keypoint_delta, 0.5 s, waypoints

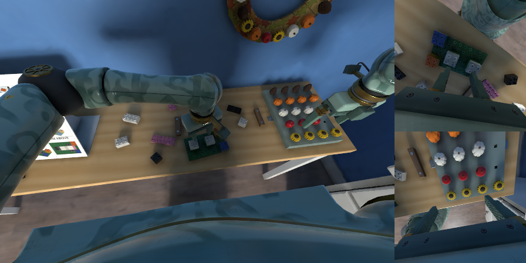R 408 391 245, 0 100 0, 99 0 13, 110. L 15 449 230, 1 100 0, -90 1 -44, 47. Base. Camera 530, 0 88 47, 100 0 0

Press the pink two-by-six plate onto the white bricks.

R500500501499500499499500499 L410496508526499472473500528 B500500500
